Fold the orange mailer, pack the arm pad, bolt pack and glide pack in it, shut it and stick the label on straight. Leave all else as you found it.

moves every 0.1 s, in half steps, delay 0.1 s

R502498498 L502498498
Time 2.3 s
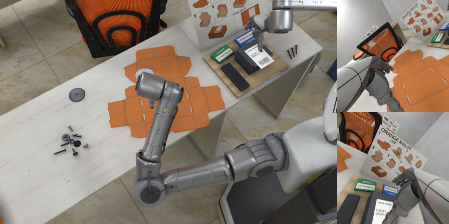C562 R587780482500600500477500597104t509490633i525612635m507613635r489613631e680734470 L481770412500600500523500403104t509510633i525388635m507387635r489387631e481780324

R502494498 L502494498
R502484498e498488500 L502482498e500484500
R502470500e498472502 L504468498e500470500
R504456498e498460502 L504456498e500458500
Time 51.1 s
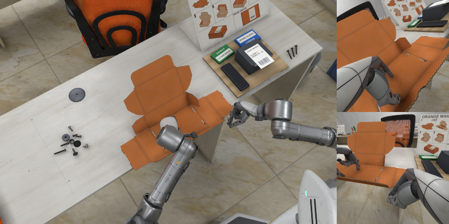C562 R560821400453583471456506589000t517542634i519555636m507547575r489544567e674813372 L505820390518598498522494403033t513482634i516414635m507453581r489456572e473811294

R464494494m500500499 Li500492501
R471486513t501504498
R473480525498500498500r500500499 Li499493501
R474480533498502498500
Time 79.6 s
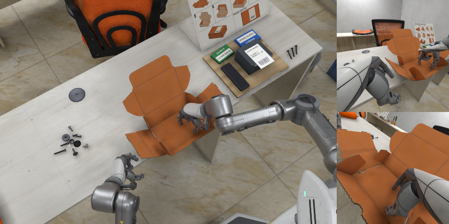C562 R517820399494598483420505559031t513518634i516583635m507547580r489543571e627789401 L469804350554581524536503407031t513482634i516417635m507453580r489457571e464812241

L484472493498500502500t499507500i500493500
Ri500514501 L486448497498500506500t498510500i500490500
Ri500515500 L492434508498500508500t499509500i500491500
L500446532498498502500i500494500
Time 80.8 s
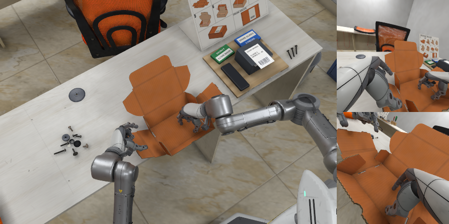C562 R517820399494598483420505559031t513518634i516583635m507547580r489543571e627789402 L472793380567567533545499411050t511494634i516404635m507453580r489457571e464812271

L530522531
L519516513
Ri499516500
hold
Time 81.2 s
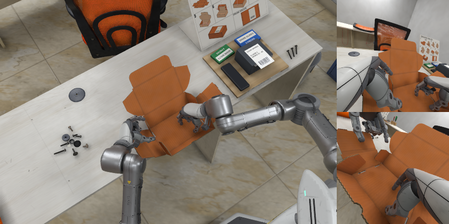C562 R517820399494598483420505559031t513518634i516583635m507547580r489543571e627789401 L477797387568564535546499411050t511494634i516404635m507453580r489457571e468814273

hold
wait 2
Ri500516500 Lt500502500i501497501m500500505
Lt499507500i504492501m499495524
Lt498512500i506489500m498471546
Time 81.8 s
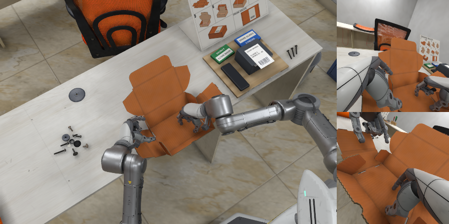C562 R517820399494598483420505559031t513518634i516583635m507547580r489543571e627789401 L477797387568564536547500412055t511497634i518399636m507453589r489457571e468815273

Lt498513499i507491500m499446546
Ri499517500 Li506492499m500444528
Lm502467507
Lm502484500
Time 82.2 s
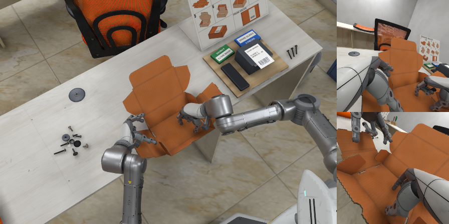C562 R517820399494598483420505559031t513518634i516583635m507547580r489543571e627789401 L477797387568564536547500412102t509509633i526389635m506394636r489457571e468815273

hold
Lt499506497
Lt498516493
Lt498520490
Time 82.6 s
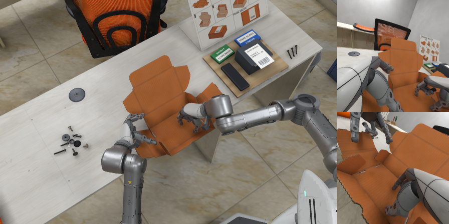C562 R517820399494598483420505559031t513518634i516583635m507547580r489543571e627789401 L477797387568564536547500412104t508516631i526389635m507388635r489457571e468815273

Lt498514493
Lt499507496
hold
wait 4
L500510500500498500500
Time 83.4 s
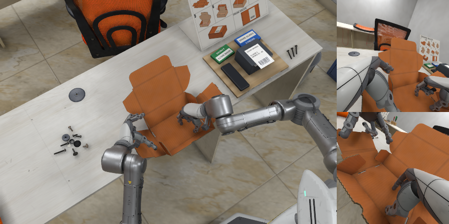C562 R517820399494598483420505559031t513518634i516583635m507547580r489543571e627789401 L477797387568564536547500412104t506531623i526389635m507388635r489457571e468815273

L500522500
L502534500502500502500
L506538502504500504500
L510534506504502502500
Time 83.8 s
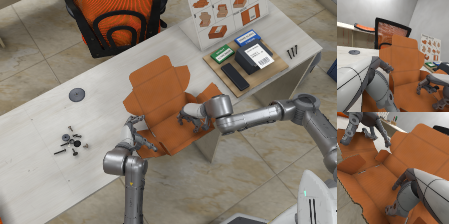C562 R517820399494598483420505559031t513518634i516583635m507547580r489543571e627789401 L478803387567565537547502412104t506531623i526389635m507388635r489457571e471818271

L512526509502504500500
Ri500517500 L510520506
L508518500500500500500
L508514494506500504500
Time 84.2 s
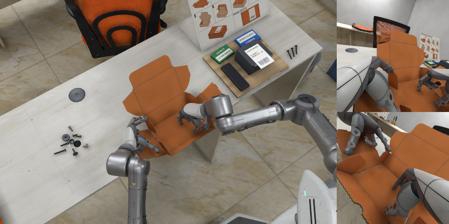C562 R517820399494598483420505559031t513518634i516583635m507547580r489543571e627789401 L480808388567564537546503411104t506531623i527388635m507387635r489457571e473820270

L509514488512500507500
L513514483514498507500i498501500
L515514481516498509500i498501500
L517516481516496509500
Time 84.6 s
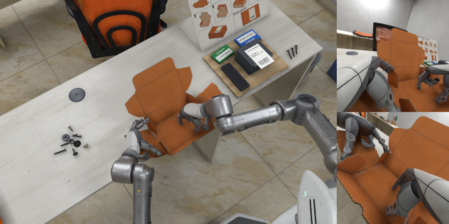C562 R517820399494598483420505559031t513518634i516584635m507547580r489543571e627789401 L482810385563564545546517413104t506531623i528388635m507387635r489457571e478825264

L519520481516492509500
L519520483514488507500
L519516487510486506500
Ri499517501 L518512495504480504500
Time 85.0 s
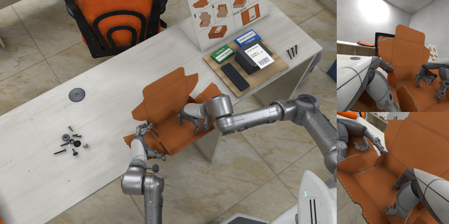C562 R517820399494598483420505559032t513518634i516585635m507547580r489543571e627789401 L485812382554561558551530420104t506531623i528389635m507387635r489457571e489832257

L518508501500476500500
Ri500513500 L520504505496474496500
R502522498494498494500i502508500 L518504507494476492500
Rt501510498i503500500m500500499r500500499 L514500507489482488500
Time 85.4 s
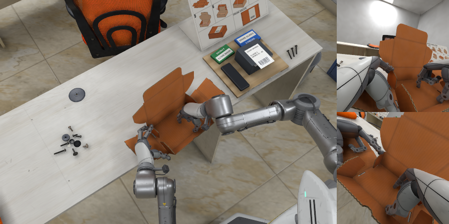C562 R517820400494598483420505559034t514520634i514592636m507547580r489543571e627789402 L488812382545562564564528428104t506531623i528390635m507387635r489457571e503837261

Rt502525494i503481499m500500496r500500497 L506494504483490485500
Rt503536488i504465494r500500497 L500490502479498481500
Rt502527490i504463492m500500497r500500497 L500490500479500481500t500498501
Rt499509496i504465491m500500497r500500497 L500492500481500485500t500496502
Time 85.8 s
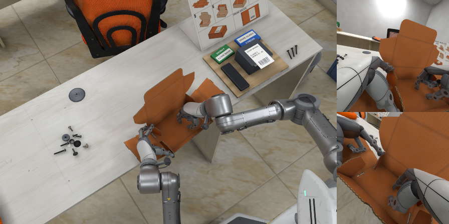C562 R517821400495598483420506559000t520552625i518566632m507547576r489543568e627789401 L489810382551563558569511428104t506531623i529390636m507387635r489457571e501836268

R504512494t494466509i498518503m500500502r500500504 L500494500485500489500t500495503
Rt494467509i497527505 L500498498490500492500
Rt495473506i497531505 Lt500496503
Rt497484501i497530503m500500502
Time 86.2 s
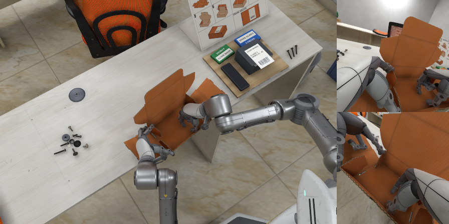C562 R517821399496598482420508559015t515527634i518569633m507547578r489543571e627789402 L489809382554564554569503428104t506529625i528390636m507387635r489457571e499835270

Rt498485500i498531502m500500502
Rt498485498i498531501 Lt499506496i498501500
Rt498486498i498530500 Lt500498501
Rt498486499i498528500 Lt502484507
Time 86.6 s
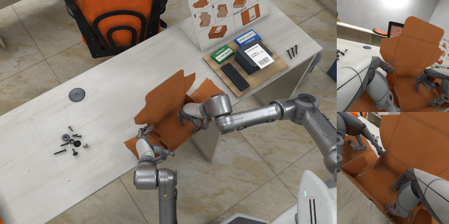C562 R517820399495598482419507559026t514522632i517581634m507547580r489543572e627789402 L489809382554564554569503427104t506530624i528393637m507387635r489457571e498834270

Rt498487500i498526499 Li498497499
Li498495499
Ri499520499 Lt502486506
L502502506t502488505
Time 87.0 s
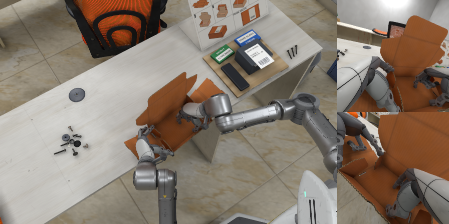C562 R517820400495598482419507559032t514520632i516590635m507547580r489543572e627789402 L489809381554564554568503427104t507525626i528390636m507387635r489457571e498834270

Rt498489500i499515500 Lt502489505i498500500
Ri499513500
Ri499512500
Rt498490500i499511499
Rt499491500i500511499
Ri500510500
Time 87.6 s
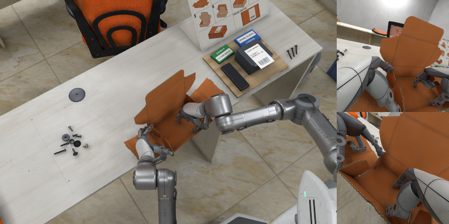C562 R517820400495598482419506559032t514520632i516589636m507547580r489543572e627789402 L489809381555564554568503427104t507525626i528390636m507387635r489457571e498834270

Rt499492501i500508500
Ri500507500
R504516496t499493501i500506500 L500504504498500498500
R504508496i500505500 L496504500498506498500
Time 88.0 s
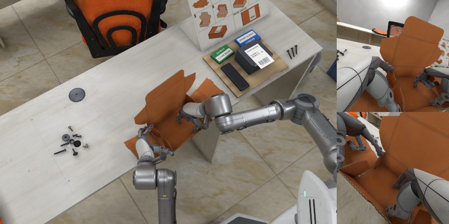C562 R517820400495598482419507559032t514520632i516589636m507547580r489543572e627788402 L489809381555564553567503426104t507523627i528390636m507387635r489457571e497834270

R493488488i500504500 L494504498498508498500
R481464481498496496500i500502500 L494504496498508498500t501496502
R471442471500494498500i500495500 L496502494498506500500t501496501
R466434466500494500500t500503501i500492500 Lt500497501
